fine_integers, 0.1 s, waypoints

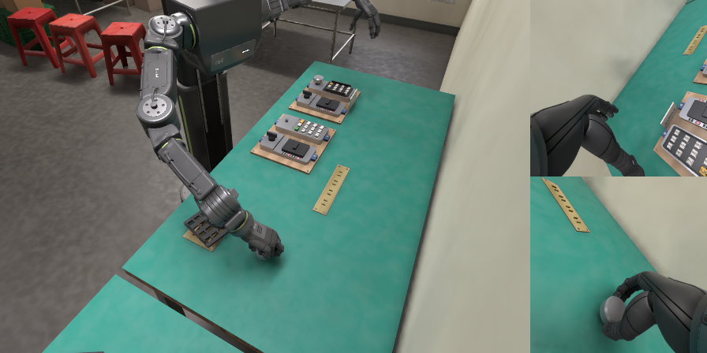R 659 -356 31, 0 0 -100, 79 61 0, 39, tips 12 13 105, 20 65 105, 5 65 105, -8 34 55, -18 33 50. L 328 465 264, 0 0 -100, -100 0 0, 81, tips 13 10 103, 18 -89 104, 3 -90 105, -11 -90 102, -24 -88 86. Base. Camera 985 -664 763, -50 48 -72, 69 73 0
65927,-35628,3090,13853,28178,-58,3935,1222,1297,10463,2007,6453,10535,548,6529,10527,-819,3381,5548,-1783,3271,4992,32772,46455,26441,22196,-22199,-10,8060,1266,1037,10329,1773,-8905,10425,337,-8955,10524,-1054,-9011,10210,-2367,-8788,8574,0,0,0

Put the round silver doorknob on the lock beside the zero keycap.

65937,-35626,3683,13848,28179,-60,2269,1398,2671,10170,1916,5964,10446,548,6168,10389,-819,3381,5350,-1742,3272,4925,32774,46465,26458,22204,-22204,-13,8060,1266,1037,10329,1773,-8905,10425,337,-8955,10525,-1054,-9011,10210,-2367,-8788,8574,20,1,-3
